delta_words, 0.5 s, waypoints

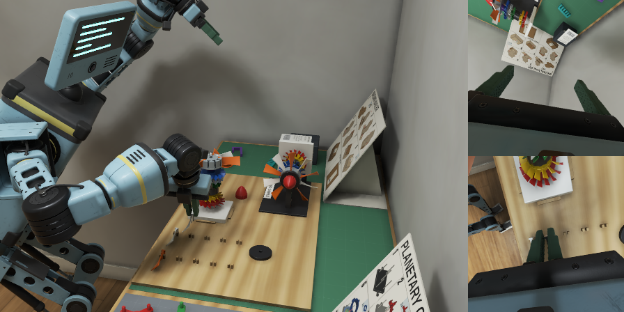R -99 619 1080, 7 94 34, 98 0 -21, 8. L -51 236 1483, 70 71 8, -11 0 99, 110. Base. Camera 1503, 1 39 92, 100 -2 0

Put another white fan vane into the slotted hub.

R right 21 up 121 away 57 tipaway 0 close 8 L right 0 B500500500
